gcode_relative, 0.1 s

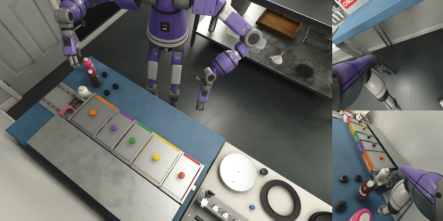R 312 -436 1039, 0 0 -100, 98 20 0, 62, tips 15 8 124, 24 86 125, 7 85 126, -10 40 66. L 273 279 750, -25 0 -97, -97 1 25, 96, tips 15 12 123, 21 -106 124, 4 -106 125, -13 -107 122. Base. Camera 961 126 1894, -45 -4 -89, -16 99 3

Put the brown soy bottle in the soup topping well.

T1 G91 G1 X1.9 Y4.7 Z-1.0 A0.0 B0.0 C0.8 S62.7
